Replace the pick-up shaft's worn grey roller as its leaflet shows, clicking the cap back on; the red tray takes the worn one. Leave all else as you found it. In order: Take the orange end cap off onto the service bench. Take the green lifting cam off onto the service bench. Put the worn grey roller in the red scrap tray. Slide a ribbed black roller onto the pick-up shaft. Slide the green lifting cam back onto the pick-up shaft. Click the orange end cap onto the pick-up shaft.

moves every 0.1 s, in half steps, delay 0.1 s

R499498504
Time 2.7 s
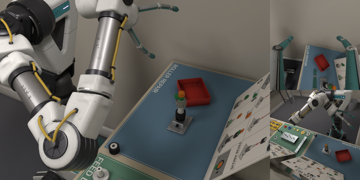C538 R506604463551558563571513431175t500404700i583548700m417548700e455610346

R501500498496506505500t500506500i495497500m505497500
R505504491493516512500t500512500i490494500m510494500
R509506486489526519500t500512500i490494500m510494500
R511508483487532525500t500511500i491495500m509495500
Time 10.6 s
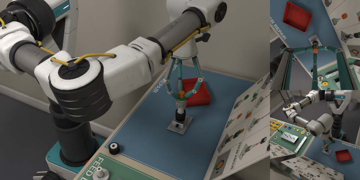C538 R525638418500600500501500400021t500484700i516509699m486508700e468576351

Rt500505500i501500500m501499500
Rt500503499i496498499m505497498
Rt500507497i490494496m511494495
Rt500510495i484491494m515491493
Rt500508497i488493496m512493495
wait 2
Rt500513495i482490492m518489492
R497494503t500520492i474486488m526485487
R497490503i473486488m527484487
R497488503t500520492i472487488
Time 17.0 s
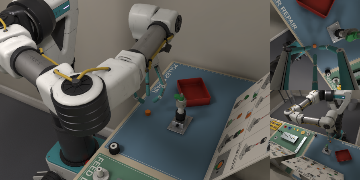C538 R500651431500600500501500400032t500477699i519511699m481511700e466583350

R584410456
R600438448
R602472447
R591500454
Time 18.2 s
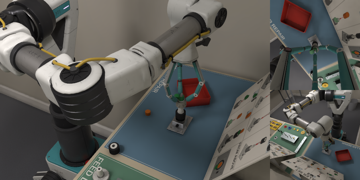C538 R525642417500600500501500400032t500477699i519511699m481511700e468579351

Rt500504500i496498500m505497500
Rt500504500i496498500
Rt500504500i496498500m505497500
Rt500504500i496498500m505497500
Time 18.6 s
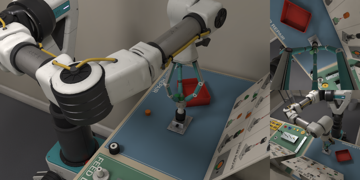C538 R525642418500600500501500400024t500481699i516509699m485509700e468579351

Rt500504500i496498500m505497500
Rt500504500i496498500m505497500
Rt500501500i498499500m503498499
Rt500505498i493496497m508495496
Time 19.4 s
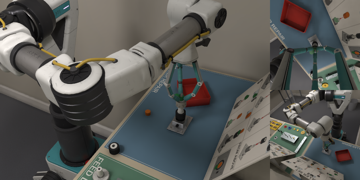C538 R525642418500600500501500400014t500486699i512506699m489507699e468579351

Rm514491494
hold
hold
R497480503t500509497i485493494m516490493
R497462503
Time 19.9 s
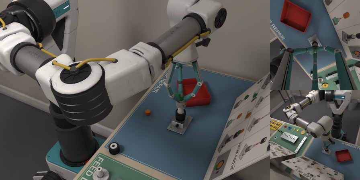C538 R525642418500600500501500400013t500487698i512506699m489507699e468579351

R497440503i484493494
R497428503
R493410499
R485402493e487442497
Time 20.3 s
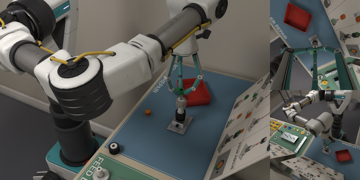C538 R525634418500600500501500400013t500487698i511507699m490507699e468575351

R468414479e464438478
R447442466e444448461
R429476454e430476447
R420504446
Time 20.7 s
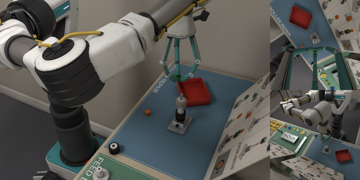C538 R521620415500600500501500400013t500486698i511507699m490507699e463565349

R423542449
R435576456
R452608470
R467624480
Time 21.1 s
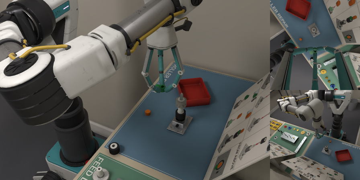C538 R508625405500600500501500400013t500486698i511507699m490507699e451567339

R479634490e474566478
R487634494e480562486
R493630499e486564491
R494622500e488572495
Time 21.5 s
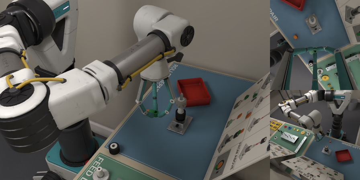C538 R504647402500600500501500400013t500486698i511507699m490507699e447578335

R497600503
R499574502
R500548503
R499534502t500507498i489494496m512492495
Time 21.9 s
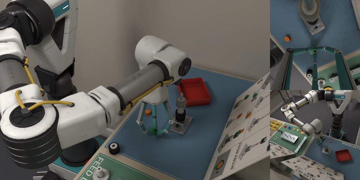C538 R503666402499600500501500400013t500486698i511507699m490507699e446588335

Rt500502500i496498499m504497499
R499508502t500499500i501500500m499500500
Rt500499500i501501500m499501500
Rt500498500i501501500m499501500
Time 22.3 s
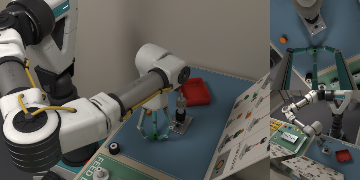C538 R503670402500600500501500400015t500485699i512507699m489507700e446591335

Rt500498500i502502500m498501500
Rt500496500i503502500m497502500
Rm496503500
Rt500499500m496502500
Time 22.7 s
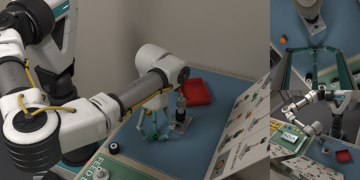C538 R503670402500600500501500400020t500482699i514509699m487508699e446591335

Rt500501500m497502500
hold
Rm500500499
Rm501499500
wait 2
R500480503t500494500i506503500m494503500
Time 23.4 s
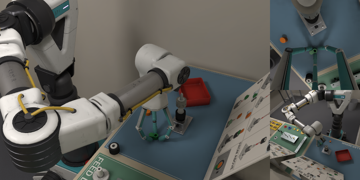C538 R503670402500600500501500400024t500482699i516509699m484510699e446591335

R500458503t500488500i511506500m489506500
R502426504499502494500t500488500i511506500m489506500
R502402507499502489500
R505382512500500482500t500497501
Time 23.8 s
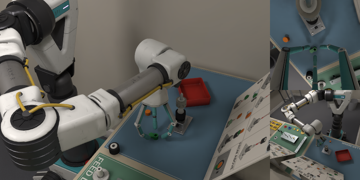C538 R503665402501600500500500400045t500471699i525515699m475515699e445588335

R515372520501500477500
R533376533499500473500e504442501
R551390545499500470500e524444515
R572420560499500470500
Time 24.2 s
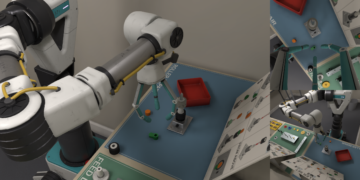C538 R507645405513599500500500400051t500468700i527516699m472516699e444579334

R583452569500500472500
R574490562499500476500
R557518547498500480500
R531542528
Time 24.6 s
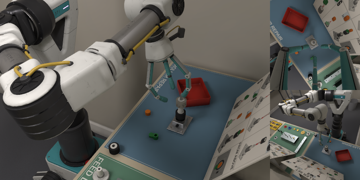C538 R520635415529596499500499400051t500468700i527516699m472516699e454574340

R513556513
R502558504
R499550502501500498500
R497530503
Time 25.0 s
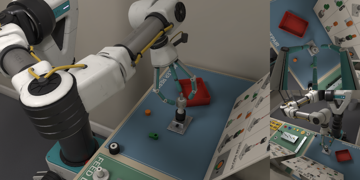C538 R525643418533594499500499400051t500468700i527516699m472516699e457578342

R497514503
hold
Rt500503500i498499500m502499500
Rt500506500i496498500m504498500
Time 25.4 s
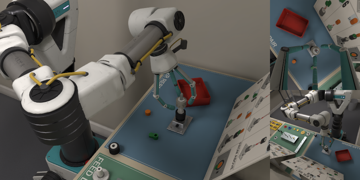C538 R525647418534594499500499400051t500468700i527516699m472516699e456580341

hold
Rt500506500i496498500m504498500
Rt500506500i496498500m504498500
Rt500506500i496498500m504498500
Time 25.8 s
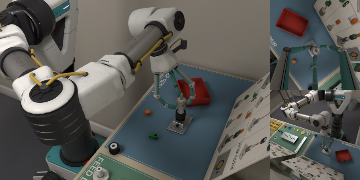C538 R525647418534594499500499400039t500476700i523514699m477514699e456580341

Rt500506500i496497500m504498500
Rt500506500i496497500m504497500
Rt500500499i501500500m500499500
Rt500505498i495496498m505497498
Rt500509496i489493496m510494496
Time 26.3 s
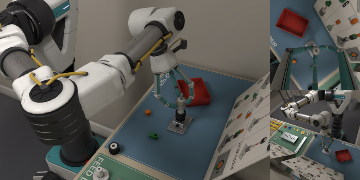C538 R525647418534594499500499400032t500480700i521513700m480512700e456580342

Rt500509498m509495497
Ri490494497
Rm508495498
hold
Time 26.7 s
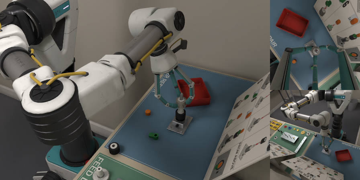C538 R525647418534594499500499400030t500481699i520512699m481511699e456580342

hold
R499480502
R499460502
R499438502
R499424502
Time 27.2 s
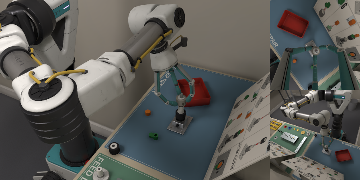C538 R525643418534594499500499400030t500481699i520512699m481511699e456579342

R499416502500496500500e493456499
R500408503500490500500
R504406514500484500500
R511408530500478500500
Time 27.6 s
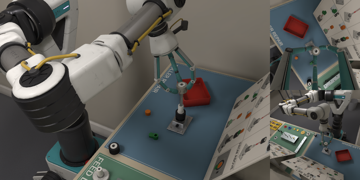C538 R525630418534594500503499400030t500481699i520512699m481511699e456572342

R524432559500474500500
R536460585500472500500
R545484608500470500500
R550496620498470499500
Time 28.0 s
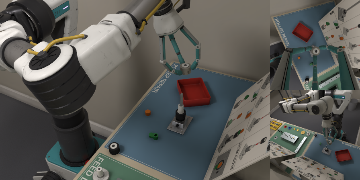C538 R529619428533594506517500402030t500481699i520512699m481511699e461567346

R550506620498466499500
R548520614498464499500
R540550593501462498500
R531584573501462498500
